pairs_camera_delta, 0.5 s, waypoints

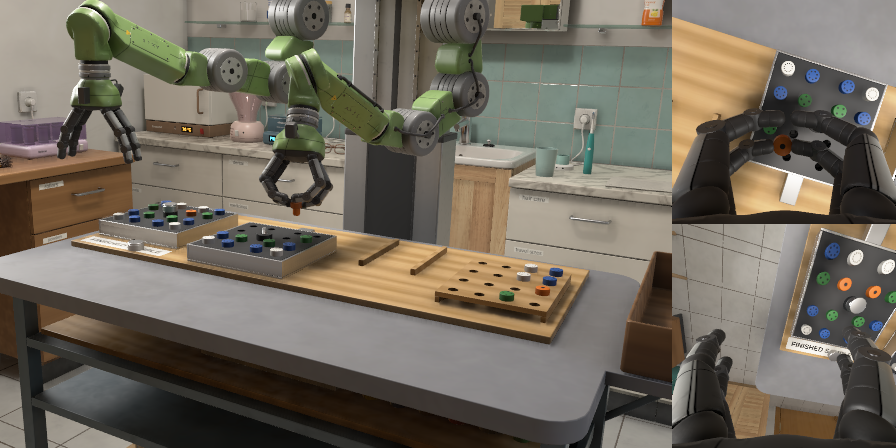R -479 -143 1428, -3 97 24, 97 8 -21, 126, tips 18 -74 147, 18 74 147, -18 74 147, -18 -74 147. L -78 -30 1275, -10 99 -13, -98 -7 19, 4, tips 18 13 128, 18 -7 127, -18 -17 130, -18 15 130. Base. Camera 390, 3 -97 -24

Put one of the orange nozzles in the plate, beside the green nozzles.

R: position x=+0 y=+0 z=+0 | L: position x=-18 y=+37 z=+16 rotation rx=+0.1 ry=+0.1 rz=+0.5 grip=-1 thumb thumb_x=+0 thumb_y=+0 thumb_z=+0 index index_x=+0 index_y=+0 index_z=+0 middle middle_x=+0 middle_y=+8 middle_z=-4 ring ring_x=+0 ring_y=-7 ring_z=-4 | base forward=+0 left=+0 turn_left=+0.0
